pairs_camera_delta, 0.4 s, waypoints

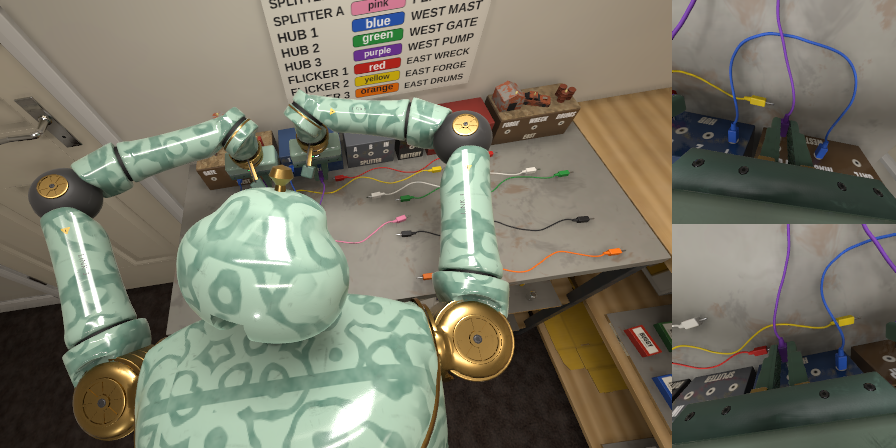R -38 -125 819, 8 43 90, -99 16 2, 11. L -180 -104 819, 7 35 93, -99 16 2, 11. Base. Camera 692, -9 -50 -86

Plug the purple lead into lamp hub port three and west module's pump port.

R: position x=+0 y=-2 z=+6 rotation rx=+0.3 ry=+0.0 rz=+0.1 grip=-11 | L: position x=+0 y=+0 z=+4 rotation rx=+0.3 ry=+0.0 rz=-0.2 grip=-11 | base forward=+0 left=+0 turn_left=+0.0
